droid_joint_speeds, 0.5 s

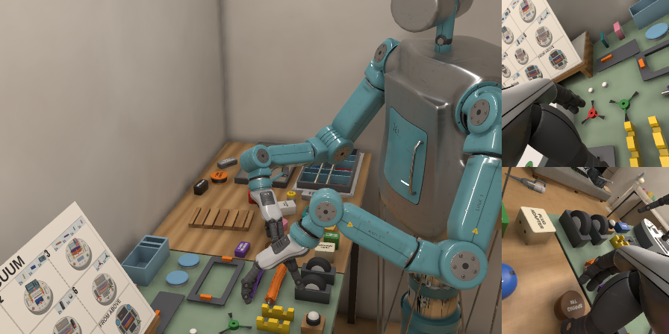R joints 31 12 -26 83 56 -87 -66, 447 -85 822, 0 0 -100, -3 100 0, 53, tips 15 13 125, 24 81 125, 6 81 125. L joints 27 25 -20 107 17 -84 25, 524 239 907, 0 0 -100, -100 0 0, 96, tips 15 12 123, 21 -106 124, 4 -106 125. Torso joints 345. Base. Camera 758 1203 1668, -18 -89 -43, -98 21 -3

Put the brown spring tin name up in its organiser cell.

[0.02, 0.05, -0.11, -0.11, 0.06, 0.15, -0.04, 0.61, 0.000, 0.011, 0.000, 0.000, -0.015, 0.000, 0.000, -0.015, 0.000, 0.00, 0.00, 0.00, 0.00, 0.00, 0.00, 0.00, 0.00, 0.000, 0.000, 0.000, 0.000, 0.000, 0.000, 0.000, 0.000, 0.000, 0.000, 0.000, 0.000, 0.000]
